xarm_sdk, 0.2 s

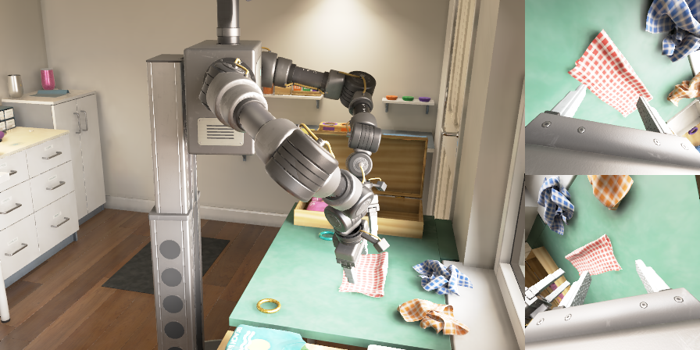R 399 -275 122, 24 44 -87, -39 -77 -50, 80. L 449 -45 103, 11 -23 -97, 37 -89 25, 90. Base. Camera 209 -1473 742, -4 95 -31, 100 4 1
right.set_servo_cartesian([399.1, -275.2, 122.3, -150.0, -1.0, -27.1])
right.set_gripper_position(614)
left.set_servo_cartesian([449.3, -44.9, 103.3, 165.3, -0.6, 23.0])
left.set_gripper_position(698)
base.move(0.0, 0.0, 0.0)

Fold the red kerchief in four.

right.set_servo_cartesian([402.7, -281.1, 127.1, -150.9, 5.5, -34.6])
left.set_servo_cartesian([451.4, -55.3, 105.2, 167.3, -1.0, 17.4])
base.move(-0.2, 0.0, 0.0)
